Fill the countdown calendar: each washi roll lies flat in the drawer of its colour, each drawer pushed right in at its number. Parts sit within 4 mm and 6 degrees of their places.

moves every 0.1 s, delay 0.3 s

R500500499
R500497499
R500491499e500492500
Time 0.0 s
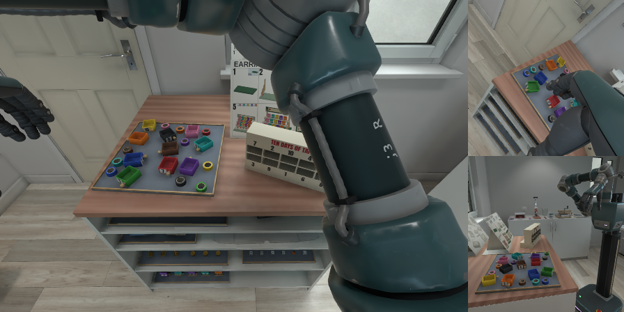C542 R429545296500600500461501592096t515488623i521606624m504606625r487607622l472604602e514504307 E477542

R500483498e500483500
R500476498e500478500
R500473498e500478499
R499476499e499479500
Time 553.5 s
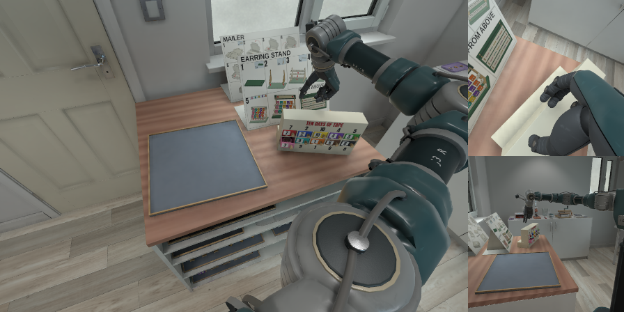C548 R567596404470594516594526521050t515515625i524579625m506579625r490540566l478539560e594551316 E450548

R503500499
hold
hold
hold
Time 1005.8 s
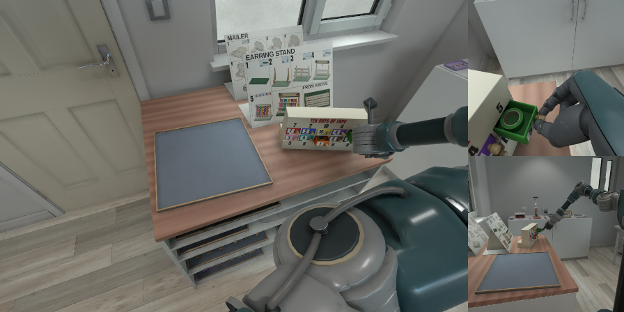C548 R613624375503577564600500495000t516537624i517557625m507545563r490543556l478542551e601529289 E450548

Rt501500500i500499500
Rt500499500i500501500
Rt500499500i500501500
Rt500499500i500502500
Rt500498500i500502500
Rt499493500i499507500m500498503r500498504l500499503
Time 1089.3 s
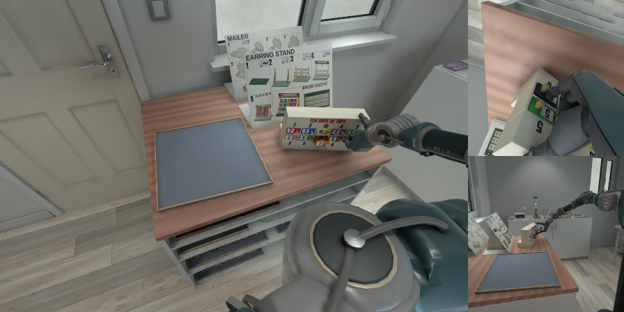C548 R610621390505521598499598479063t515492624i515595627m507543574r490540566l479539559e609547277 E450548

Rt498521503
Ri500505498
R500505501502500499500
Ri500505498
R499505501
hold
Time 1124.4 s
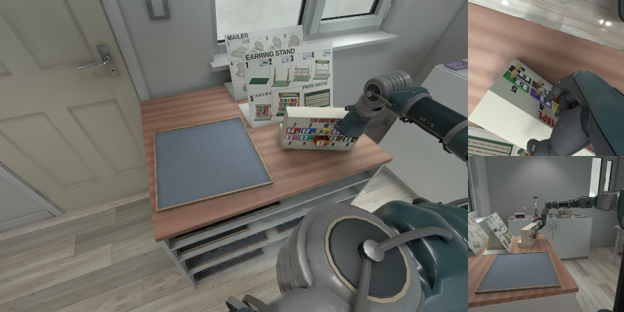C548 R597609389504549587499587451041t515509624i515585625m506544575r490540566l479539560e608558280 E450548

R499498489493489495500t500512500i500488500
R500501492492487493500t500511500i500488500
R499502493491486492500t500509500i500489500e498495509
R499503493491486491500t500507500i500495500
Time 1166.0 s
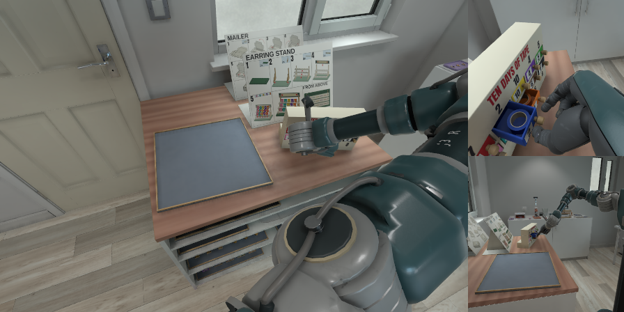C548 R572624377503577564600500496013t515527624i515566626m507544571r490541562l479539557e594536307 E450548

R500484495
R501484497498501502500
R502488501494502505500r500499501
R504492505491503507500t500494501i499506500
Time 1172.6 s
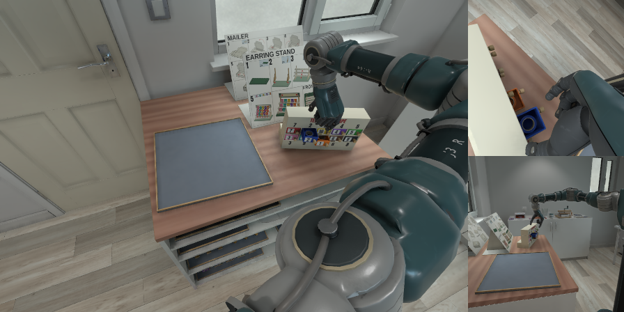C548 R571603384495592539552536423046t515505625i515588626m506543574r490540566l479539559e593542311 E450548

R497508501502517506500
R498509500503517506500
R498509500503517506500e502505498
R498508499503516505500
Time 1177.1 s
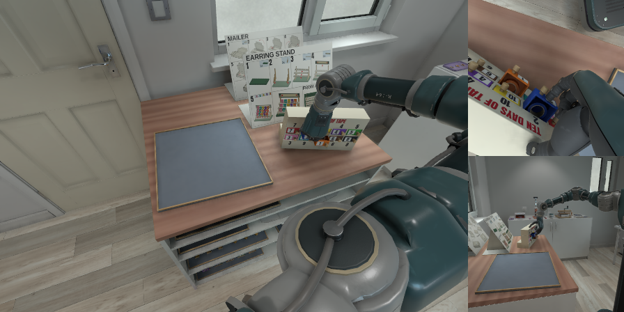C548 R569615389503565576498576435045t514506624i515587625m506543574r490540566l479539559e600540300 E450548

R499491501483500500500t503513500i501498500
R499488502482500500500t503511500i500501500
R499487501483500500500t503507500i499504499e486512524
R499489500487501500500t503503500i499505499
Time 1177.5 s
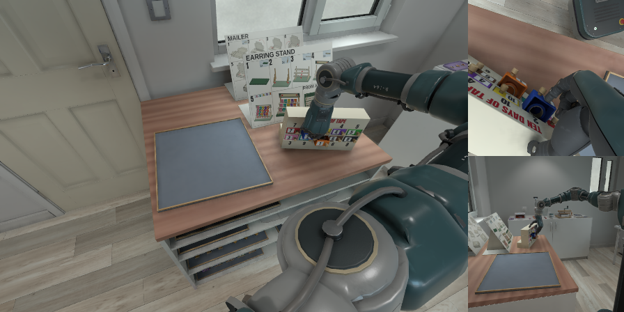C548 R569614389502574568498568426040t514509624i516585626m506543574r490540566l479539559e598540303 E450548

R499493499493501500500t502498500
R499497498498500500500t499490500i500502500
Rt498489500
Rt498491500
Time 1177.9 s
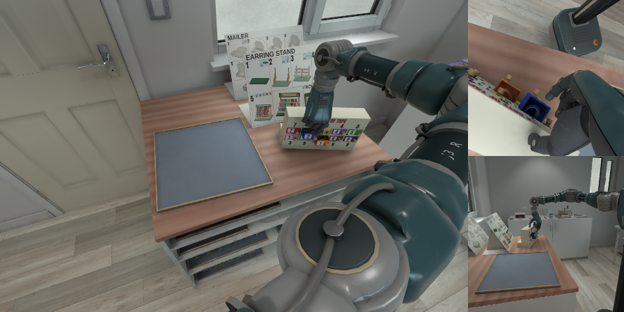C548 R569609388502586551497551414035t517516624i515589625m506543574r490540566l479539559e594544310 E450548

Rt499501500i500499500
Rt499505500i500495500
R500500498501500500500t500504500
R500500498502500500500t500503500i500495500
R500500498502500500500t500501500i500498500
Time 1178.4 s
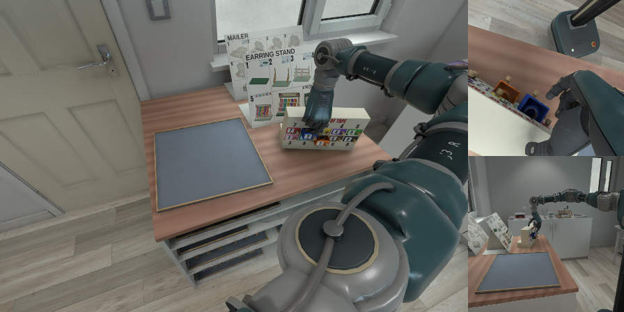C548 R569609388502586551497551414046t515505625i515590625m506543574r490540566l479539559e593544311 E450548

R499500498502500500500t501510500i501490500m500500498r500500498l500500499
Rt500499500i501500500m500501500r500501500l500499500
R500499498502500500500i500502500m500500501
R500500498m500500501r500500501l500500501
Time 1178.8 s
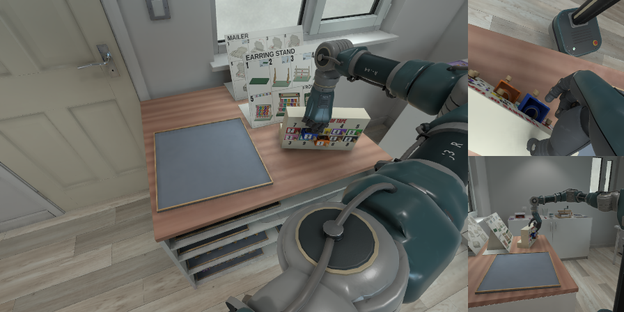C548 R569609388502585552497552415039t515510625i515584625m506543574r490540566l479539559e594543310 E450548

Rt500498500
hold
hold
R499503498502500500500
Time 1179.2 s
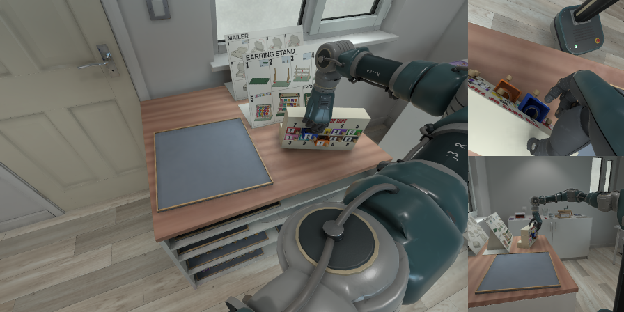C548 R569610388502584554497554416039t515510625i515583626m506544574r490541566l479539559e595543308 E450548

R499507498504500499500
R500511497507500499500
R499513497510500500500
R500514496511500500500
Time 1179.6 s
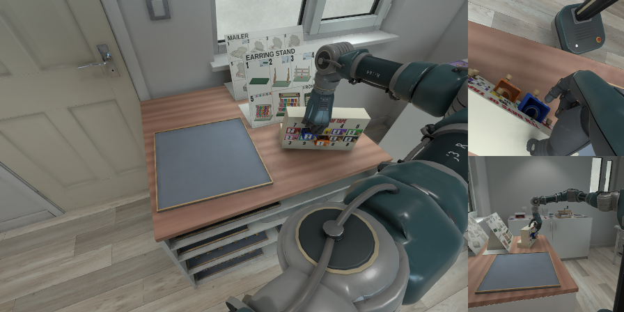C548 R569611388502583556497556417039t515509625i515584626m506544574r490540566l479539560e595543308 E450548

R500515497510500499500t500504500
R500514498508500499500t500508500
R499513499506500500500t501512501
R499509500504500500500t501515501
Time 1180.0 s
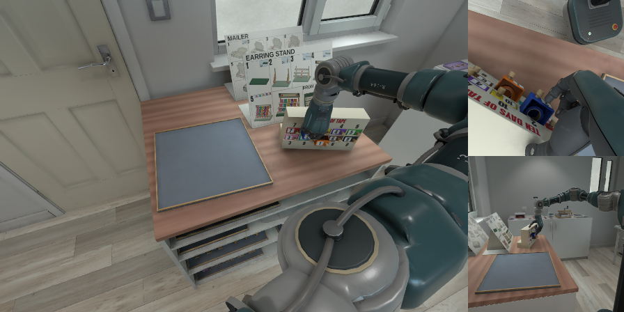C548 R569615388503574567497568426047t515502624i515584626m506544574r490540566l479539560e598541304 E450548

R499504501503500500500t501519500
R499502503502500499500t501522500
R499501502502500499500t501522500
R499501502502500500500t502522499
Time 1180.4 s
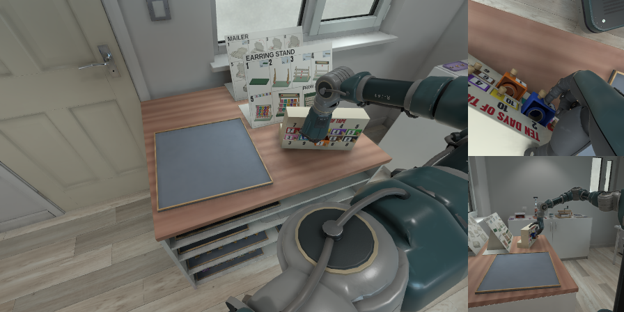C548 R569617388503565576497576435051t514498624i515584626m506544574r490540566l479539560e600540301 E450548

R499501501502500500500t501523499i500496500
Rt501523499i500493500
Ri500491500
Rt502522498i501490500
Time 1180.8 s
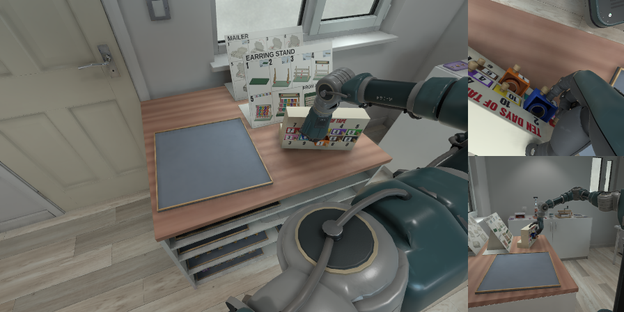C548 R569616389503562579497579438047t515504624i515589625m506544574r490540566l479539560e600539299 E450548

R499503500t502523498i501490500
Ri501489500
R499503500501500500500t502524498
R499504500503500500500i501488501
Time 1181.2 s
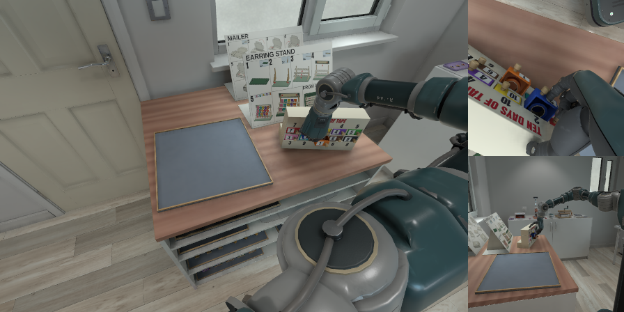C548 R569615389503561579498579439045t515506624i515588625m506544574r490540566l479539560e600539299 E450548

R500504501504500499500t501525498i501487501
R500505501505500499500t502525497i501487500
R499505501504500500500t502526497i501487500
R499504501502500500500i501487500
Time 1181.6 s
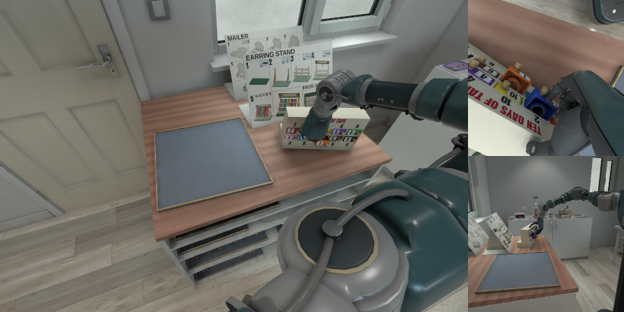C548 R569615389503559581498581441044t515507624i515587625m506544574r490540566l479539560e600539298 E450548

Ri501487500
Rt502526497i501486500
Ri501486499
hold
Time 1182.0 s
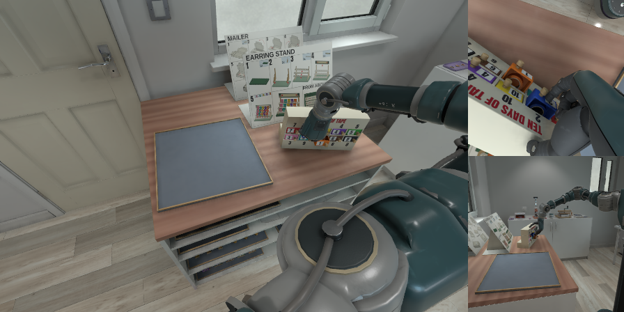C548 R569616390503555584498584445042t515508624i515586626m506544574r490540566l479539560e601539297 E450548

R499504501502500499500t502527497i501485499
R499504501504500499500
R499505501504500500500t503527496
R499505501503500500500i501485499
hold
Rt504526496
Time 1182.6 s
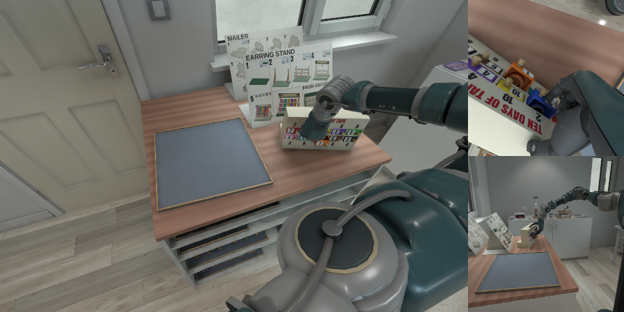C548 R569616390503551586498586449041t515509624i515585625m506544574r490540566l479539560e601538297 E450548

hold
Ri500493499
Rt503525497i500494500
Ri500495500
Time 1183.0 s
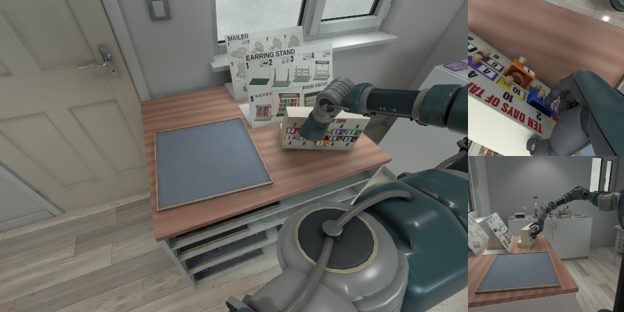C548 R569616391503549587498587451036t516510624i515579625m506544574r490540566l479539560e601538296 E450548

Ri500496500
Ri500497500
Ri500498500
Ri501499500
Ri501500500
R500505499
Rt502524497i500501500
R500505499500501500500t502523497
R501506500502501499500i500502500
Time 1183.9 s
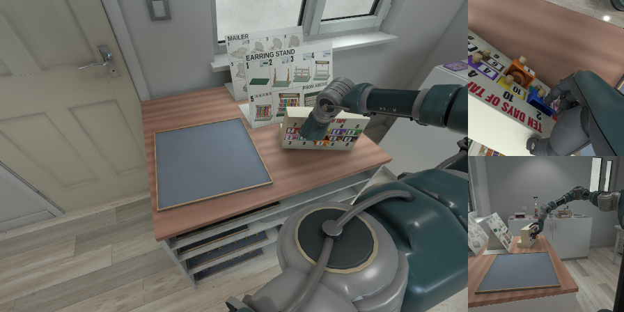C548 R569615391503549587499587451036t517511625i516580625m506544574r490540566l479539560e602538297 E450548

R501507500505500499500t502522497i499502500
R501507501506500499500e502506498
R500506501507500500500t502521497e503506496
R500506501507500500500e502503497
R500506501508500499500
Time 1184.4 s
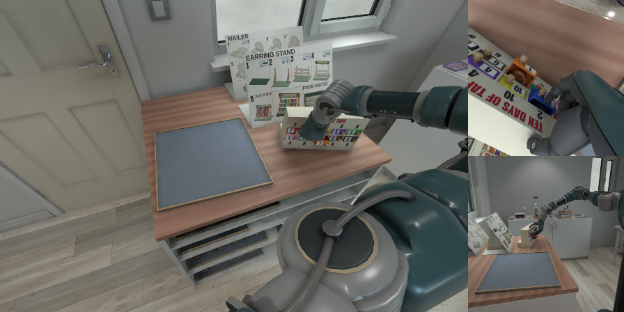C548 R569615391503544590499590456037t516512625i515583625m506544574r490540566l479539560e602538296 E450548

R500506501508501499500t503520497
R500506501508501500500t503519497i501499500
hold
Rt502518498
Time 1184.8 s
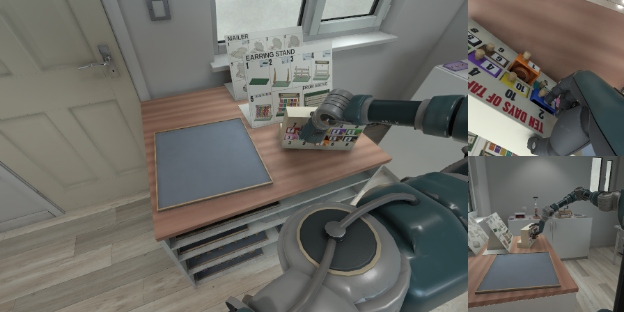C548 R569616392503535594499594465037t515512624i514584625m506544574r490540566l479539560e603539294 E450548

Rt502518498
hold
R501503500499500499500t502517498
R501501501495500499500
R501499501491501500500t502515499i501500501
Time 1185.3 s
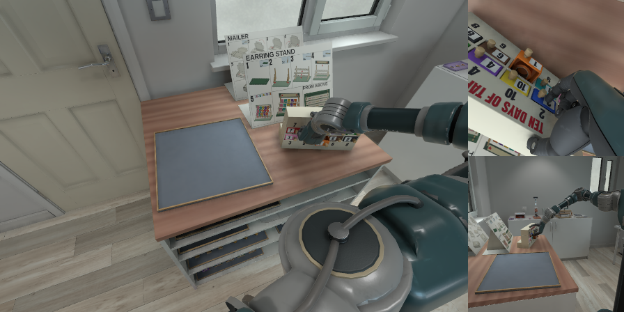C548 R569616392503528596499596472038t516512624i515584625m506544574r490540566l479539560e604541293 E450548

R500495501489501500500t503514499
R500491500489500500500t503512499i500501500
R500489500490500500500t503509499
R500490499491500500500t502504500i499501500
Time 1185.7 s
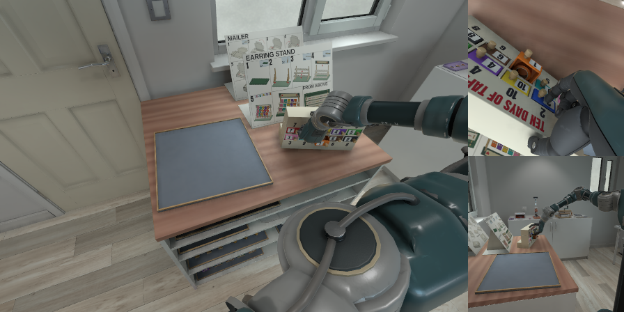C548 R569615392504535593499594465035t515514624i515584626m506544574r490540566l479539560e603539294 E450548

R499493498t501499500
R498496498498500501500t499491501
Rt497488501
Rt497489500
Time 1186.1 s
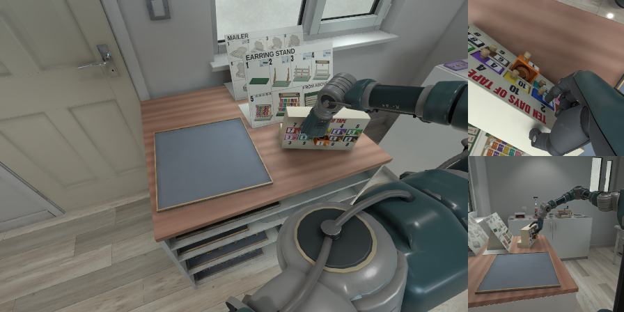C548 R569612391503548588499588452028t518522624i515585626m506544574r490540566l479539560e601537295 E450548

hold
R499498496
R499495492500500499500
R500491487499499499500
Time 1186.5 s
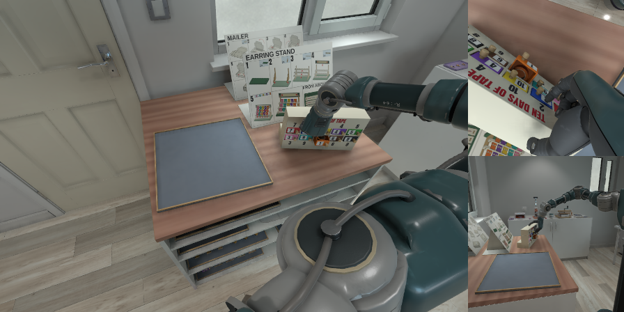C548 R569611391503548588498588452040t515510625i515586626m506544574r490540566l479539560e601537295 E450548

R500490484498497498500t500505500i500499499
R501493486495493497500t500511500i500493499
R502497490493489495500t500513500i500489500
R503501493491487493500t500511500i500487500
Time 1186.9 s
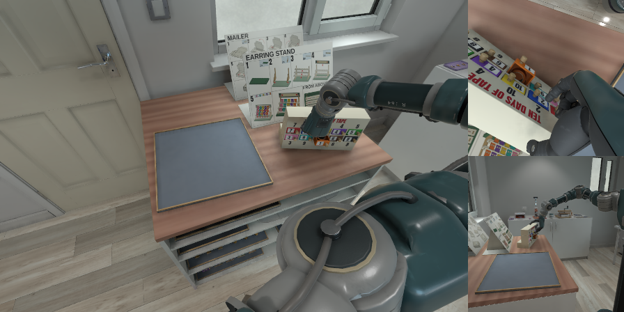C548 R569609388503549587500587451042t515508624i515585626m506544574r490540566l479539560e602536293 E450548

R503502494491486492500t500509500i500488500
R502502494491486492500t501502499i501495499
R503502494492486491500t501516496i502483496m500500498r500500498l500500498
R503502494492487490500t500502500i500497500m500500501r499500500l501500500
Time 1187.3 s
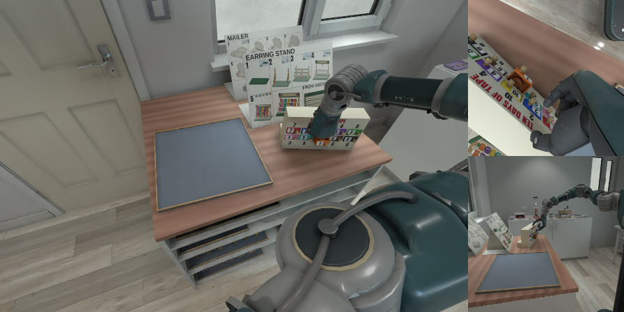C548 R570608383493558581515581443021t515522624i515573625m506543574r490540566l479539560e602533291 E450548

R503503494492487489500m500500501r500500501
R502503494493487489500t501505499i501495499m500500499r500500499l501500500e496501509
R502503495494487489500t502521494i503480493m500500497r500500497l500500497
R502504495495486489500t500502500i500498500m500501500r500500499l499500500
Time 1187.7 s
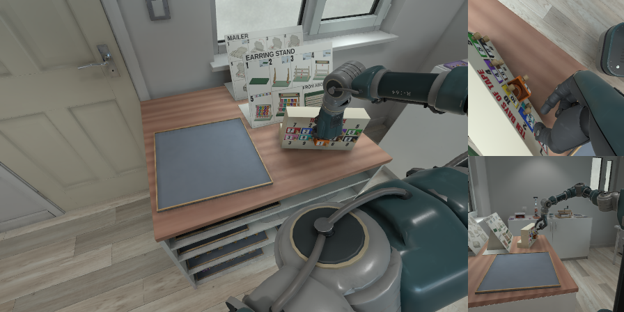C548 R571610381487569571537570439008t515531623i516563624m506543574r490540566l479539559e601531293 E450548

R502505495495486488500t499490503i498511503m500500502r500500502l500500501
R502506495495487487500r500500502
R501506496496488487500
R501507498498488487500
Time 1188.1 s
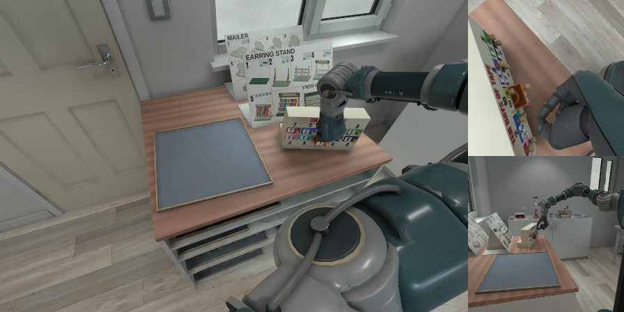C548 R573612378485577562559557443000t516537622i517556623m506544573r490540564l478539558e599530295 E450548

R500507500499487487500
R500508501499487486500
R499507503500487486500
R497507505501488486500
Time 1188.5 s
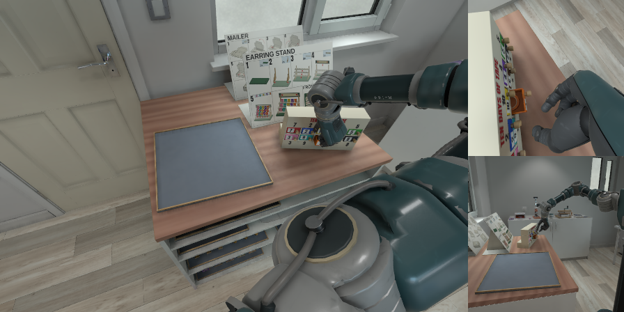C548 R574615377489582556578542454012t515528625i515565625m506543574r490540566l479539559e597529299 E450548

R497506506503488486500
R497506506504488486500
R498506506504488487500
R497506507505488487500
